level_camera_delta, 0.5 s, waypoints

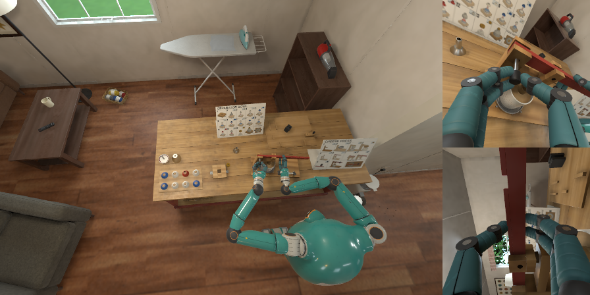R 467 1255 501, 5 -1 100, 1 100 1, 21, tips 0 -19 145, 12 19 146, -12 19 146. L 296 1256 452, 23 42 88, 87 -50 1, 7, tips 0 13 145, 12 -12 146, -12 -10 147. Base. Camera 2351, 1 91 42, 100 -1 0

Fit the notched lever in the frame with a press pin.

R500500500500500500485t500524489i500480492m500481493 L501500518500500500493t500481491i500517492m500514494 B500500499
